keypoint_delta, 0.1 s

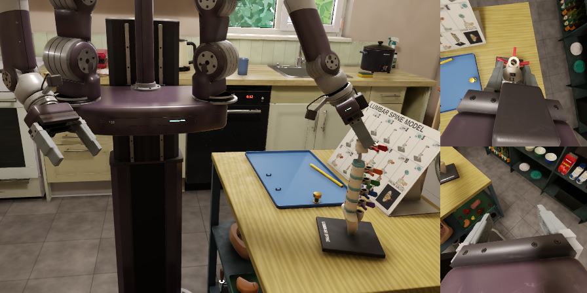R -294 324 756, 65 62 -44, -47 -13 -87, 94. L 390 321 919, 59 80 -10, -17 0 -98, 41. Base. Camera 627, 2 36 93, 100 -4 0

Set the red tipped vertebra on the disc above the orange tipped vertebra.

R500500500500500500500500500 L500505500501500509498500489 B500500500
